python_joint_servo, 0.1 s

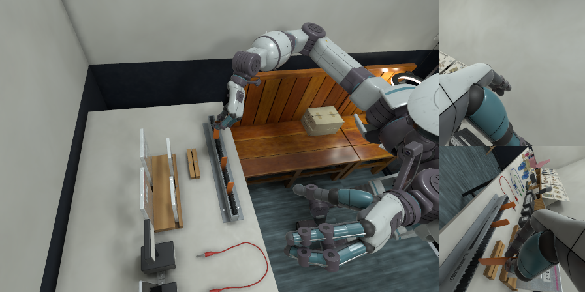R joints 138 69 -93 112 112 -48 -67, 742 -238 162, 55 6 -84, -7 100 2, 0, tips 21 47 153, 29 65 154, 6 65 154. L joints 10 116 58 143 38 -85 149, 648 241 461, 89 -29 -36, -43 -81 -41, 119, tips 21 14 152, 30 -130 154, 6 -130 154. Torso joints 268. Base. Camera 831 381 848, -10 -59 -80, -100 6 8
right.servo_j([2.401, 1.198, -1.622, 1.959, 1.951, -0.837, -1.168])
right.gripper.move(0.000)
right.move_thumb(0.021, 0.047, 0.153)
right.move_index(0.029, 0.065, 0.154)
right.move_middle(0.006, 0.065, 0.154)
left.servo_j([0.180, 2.019, 1.004, 2.502, 0.669, -1.485, 2.609])
left.gripper.move(0.119)
left.move_thumb(0.021, 0.014, 0.152)
left.move_index(0.030, -0.130, 0.154)
left.move_middle(0.006, -0.130, 0.154)
torso.move(0.268)
base.move(0.000, 0.000, 0.000)

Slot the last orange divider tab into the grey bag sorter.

right.servo_j([2.372, 1.199, -1.591, 1.930, 2.052, -0.886, -1.310])
right.move_thumb(0.023, 0.059, 0.149)
right.move_index(0.029, 0.058, 0.151)
right.move_middle(0.006, 0.061, 0.152)
